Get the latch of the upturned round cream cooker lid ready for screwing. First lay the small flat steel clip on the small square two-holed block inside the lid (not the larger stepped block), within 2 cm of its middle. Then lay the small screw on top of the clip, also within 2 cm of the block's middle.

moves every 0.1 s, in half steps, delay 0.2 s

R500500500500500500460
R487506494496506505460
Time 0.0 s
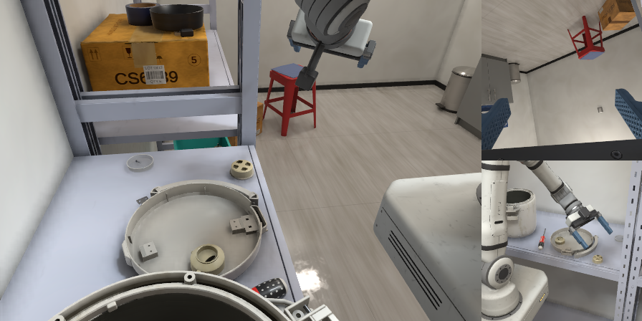C535 R544544401526553581408488537110e594448343

R466516484493514510460
R446524475489520515460
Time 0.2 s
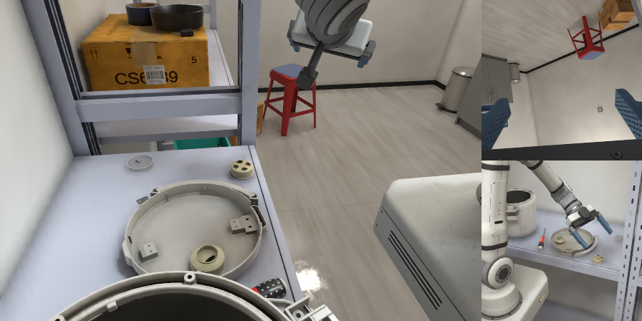C535 R543545401527554580409487539106e593448343

R436530468486524520460
R435532465484526521460
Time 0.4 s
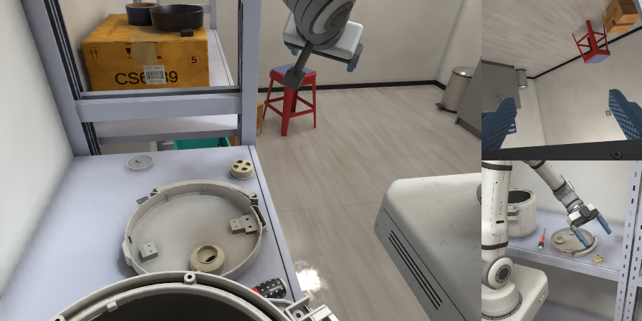C535 R537547399529558576412484546088e588450344

R433534464484526521460
R430534465484526521460
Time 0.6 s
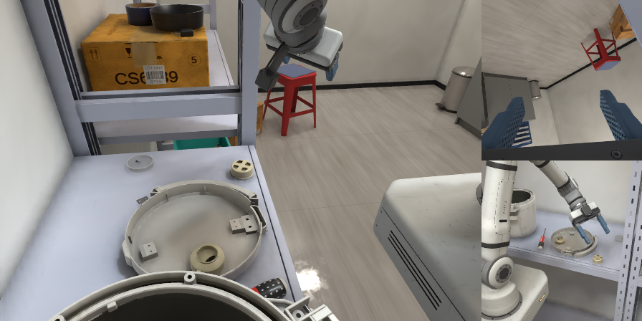C535 R529552394532566568420480557065e582452344

R431534463485528522466
R431534463485528522500
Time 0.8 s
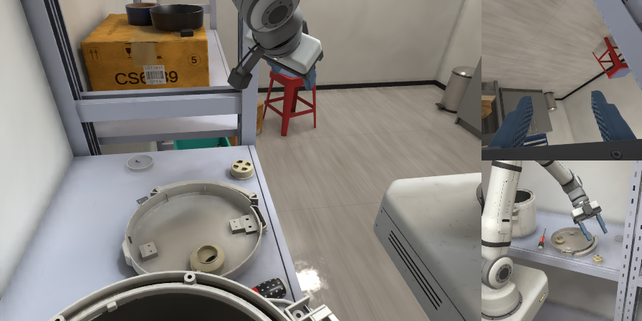C535 R521555390533572561428478566047e576454344

R429534462484526521500
R429534462484526521500
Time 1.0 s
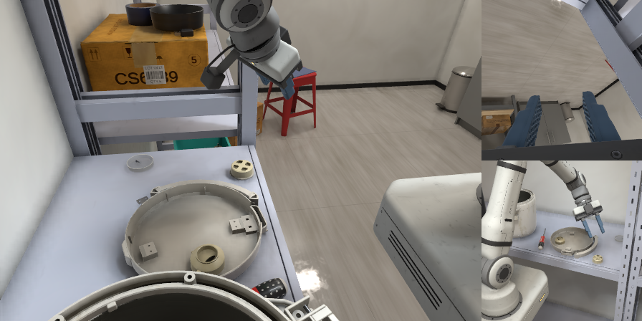C535 R516558387533576555435476572034e570457345

R429532462484526521500
R428532464484526521500
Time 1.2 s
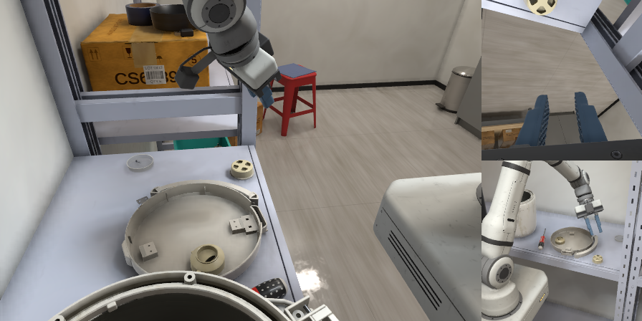C535 R506562382532583545447476581027e565460345

R428532464485526522500
R428532464485528522500
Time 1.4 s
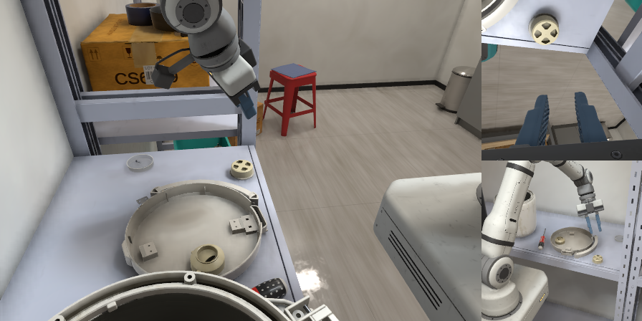C535 R501565379530587539454477586027e561463346

R427530463484528521500
R424530464484526521500
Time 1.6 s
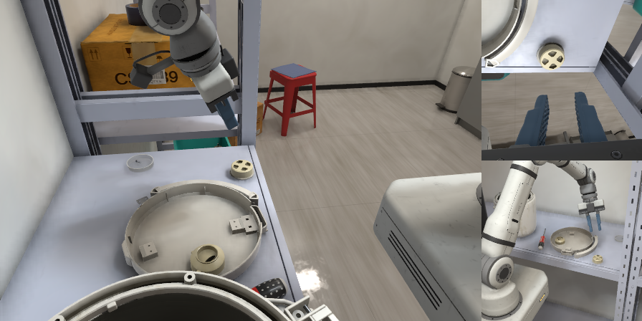C535 R493568376527591532465478591027e556467346

R426530465484526521500
R426530465485526522500
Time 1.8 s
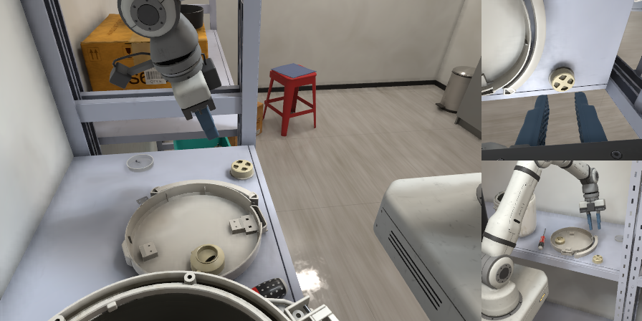C535 R485572372523594524476481595027e552470347

R426530465485526522500
R424532464484528521500
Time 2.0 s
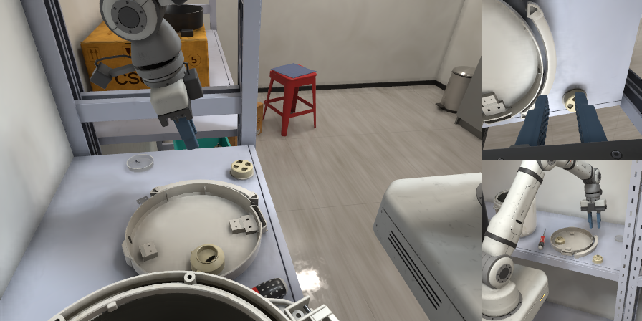C535 R475576367516597516489486598027e548474347

R424534464484528521500
R431542468486524520500
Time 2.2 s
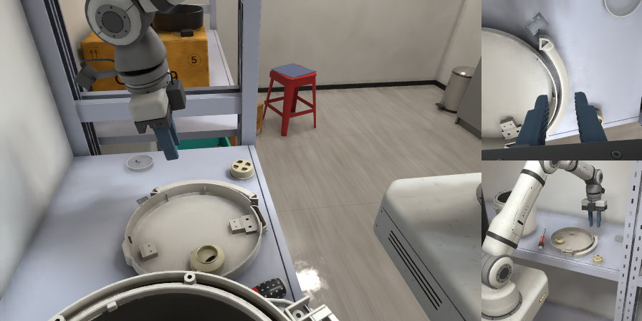C535 R467579364510599508500491600027e544478348

R442550473488520516500
R462550482490514511500
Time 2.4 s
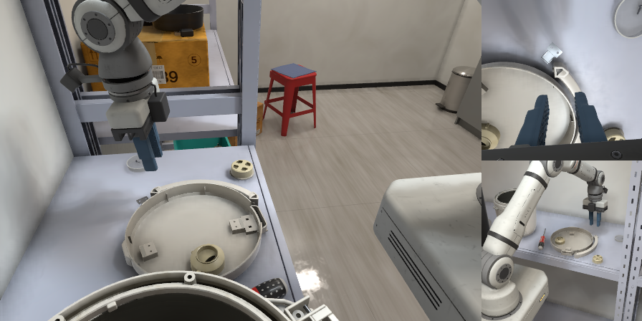C535 R461582361506600504507495600027e541482348

R482544492495506506500
R496530498498502504500
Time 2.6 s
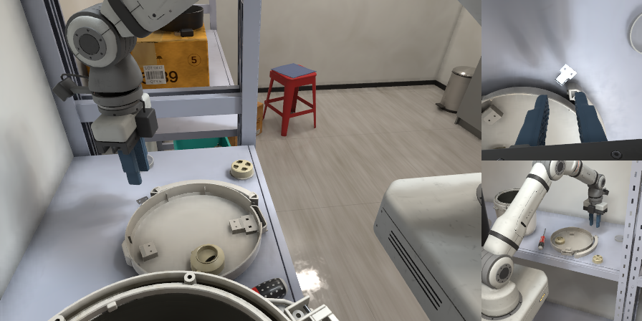C535 R457588359502600501513499599027e538486348

hold
hold
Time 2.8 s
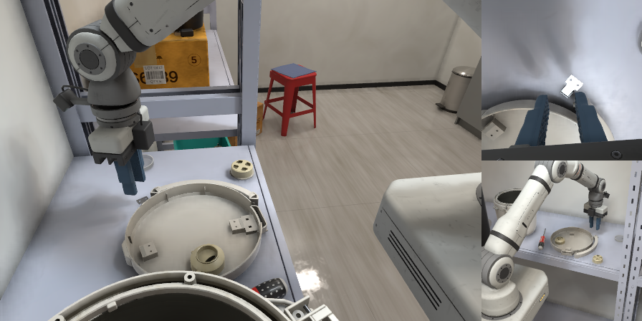C535 R456592359500600500514500599027e536487348

hold
R505512504500498500500
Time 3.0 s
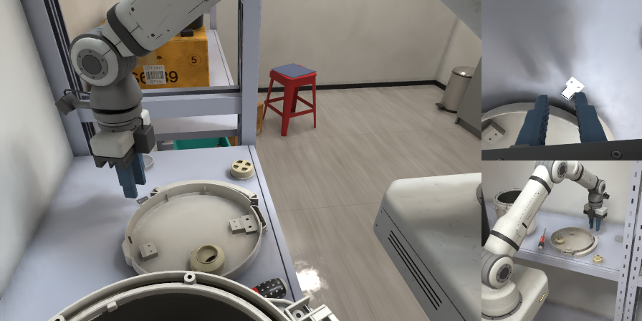C535 R456592359500600500514500599027e537487348

R509524509500496500500
R508534511500496500500
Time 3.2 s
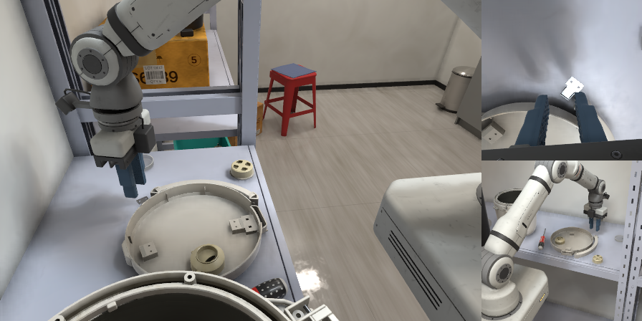C535 R456592359500600500514500599027e536487349

R504536506
R502534501
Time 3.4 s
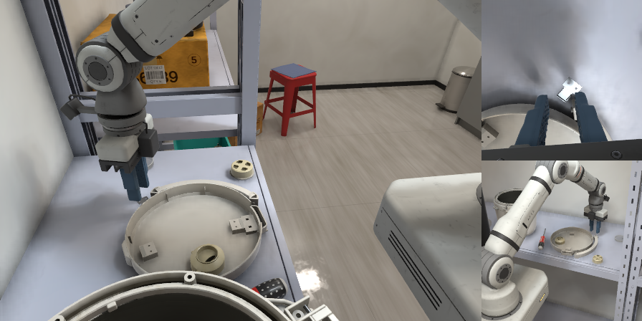C535 R457596360500600500512500599027e536488349

R500526500
hold
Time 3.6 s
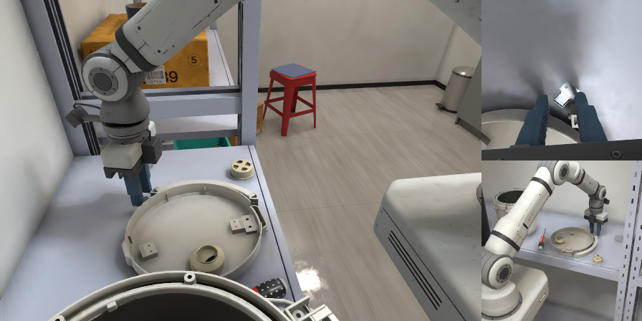C535 R457600360500600500512500599027e535490350

R500504500
hold
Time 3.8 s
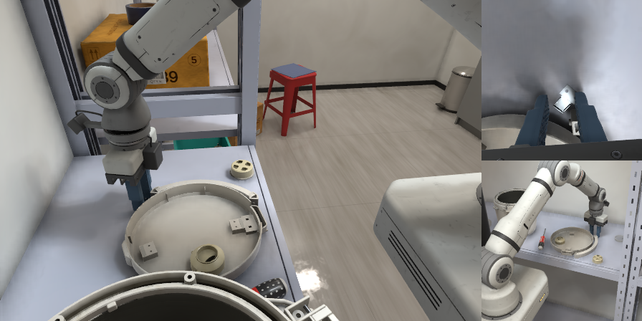C535 R457602360500600500512500599027e534491350

R502500501500498500497
hold
hold
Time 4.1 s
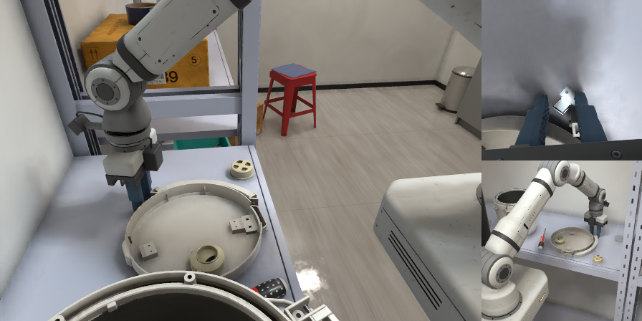C535 R457602360500600500511500599027e534491350

R500498500500500500497
hold
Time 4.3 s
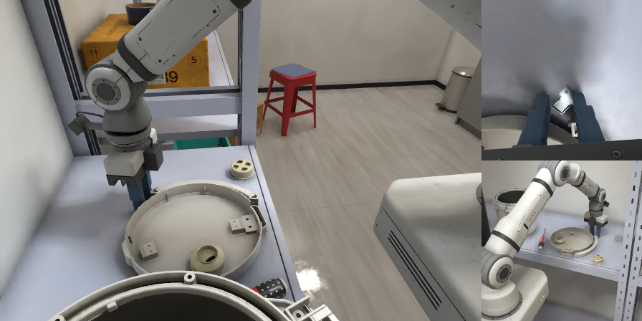C535 R458602360500600500511500599021e534491350

R500500500500500500497
hold
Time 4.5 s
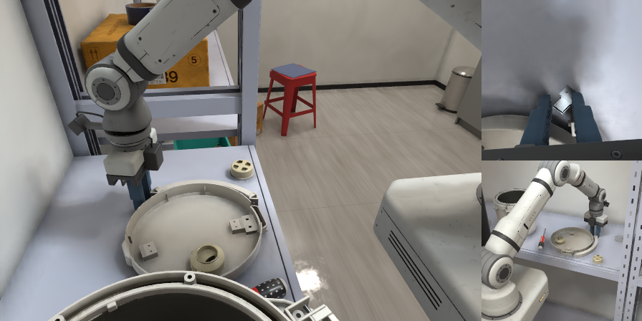C535 R457601360500600500511500599021e534491350

R501500498500500500497
hold
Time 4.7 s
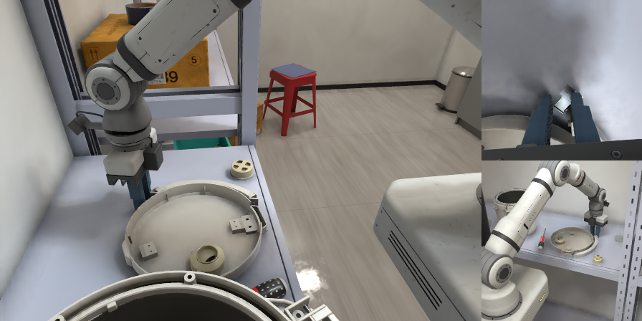C535 R457602360500600500511500599019e534491350

R500500500
hold
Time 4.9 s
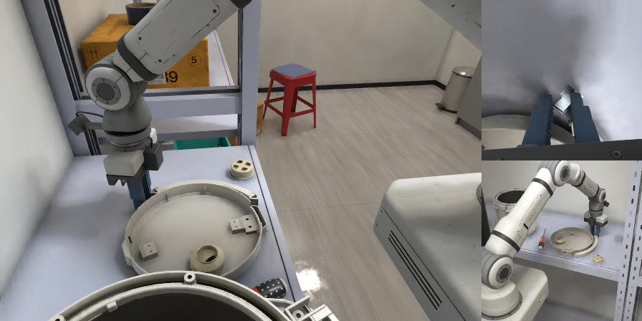C535 R457602360500600500511500599018e534491350

hold
R500480500
R502458496500498500500
R507446481502488501500
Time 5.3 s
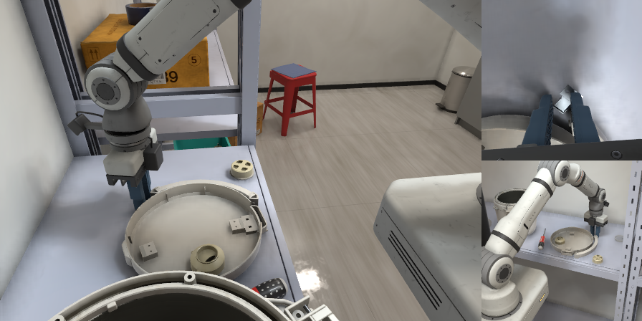C535 R457600360500600500511500599018e535490350

R513450464502478501500
R515466450500468500500
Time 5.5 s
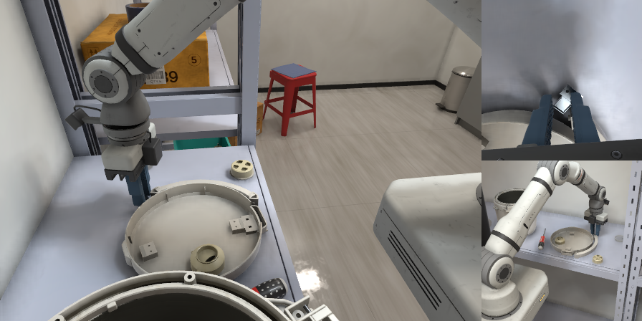C535 R458596360500600500510500600018e537487348

R519486445500464500500
R520496443500462500500
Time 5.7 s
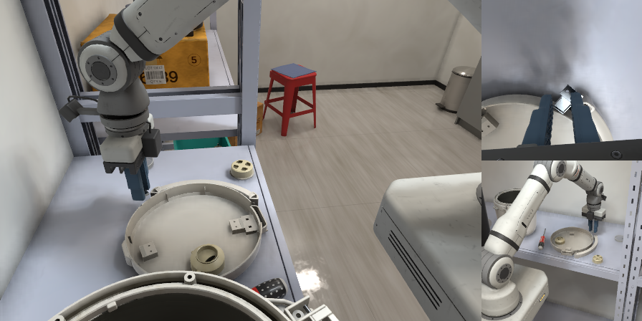C535 R460591354500600500496500600018e539483346

R521500441501462498500
R519498440500460500500
